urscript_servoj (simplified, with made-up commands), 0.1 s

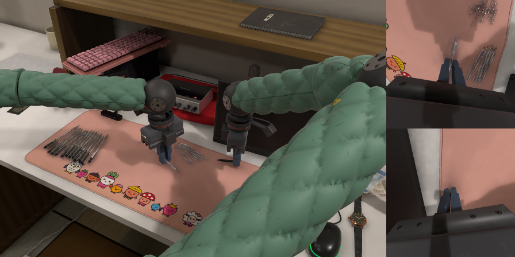R joints -51 137 31 103 114 -56 129, 780 -358 775, 2 0 -100, -100 1 -2, 5. L joints 93 13 -96 92 92 -84 -53, 752 -155 775, 1 -1 -100, 75 -66 1, 8. Torso joints 457. Camera -85 -421 1525, 79 17 -60, 20 -98 -2
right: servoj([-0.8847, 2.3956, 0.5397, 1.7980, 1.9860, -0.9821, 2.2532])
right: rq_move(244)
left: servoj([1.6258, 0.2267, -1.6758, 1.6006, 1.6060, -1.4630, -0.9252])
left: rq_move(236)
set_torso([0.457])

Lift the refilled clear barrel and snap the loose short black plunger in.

right: servoj([-0.8641, 2.3638, 0.5516, 1.8221, 1.9439, -0.9405, 2.1927])
right: rq_move(255)
left: servoj([1.6271, 0.2369, -1.6552, 1.6178, 1.5948, -1.4441, -1.0215])
left: rq_move(255)
